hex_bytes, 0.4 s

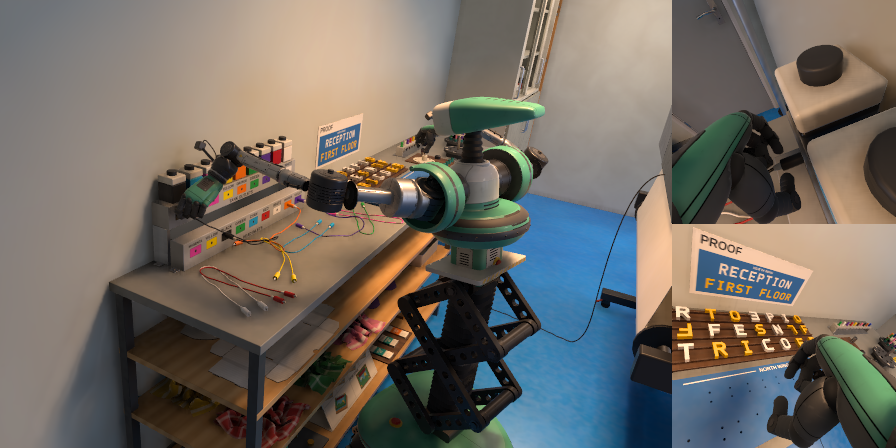R 384 529 2081, -25 96 9, -33 -17 93, 12, tips 17 28 107, 17 66 108, 6 43 75, -10 41 66, -22 39 60. L -366 610 1405, -30 94 14, 44 0 90, 13, tips 17 -27 107, 17 -67 108, 6 -43 73, -10 -40 63, -22 -40 57. Base. Camera 756, 4 39 92, 100 -9 0

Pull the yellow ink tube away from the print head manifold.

800800800800800800DFC8008008008008008008008008008008008008008008005707F05EF8057FA958DBD8008008008008008008007FE80E80080181D7FB7FF80E800800800
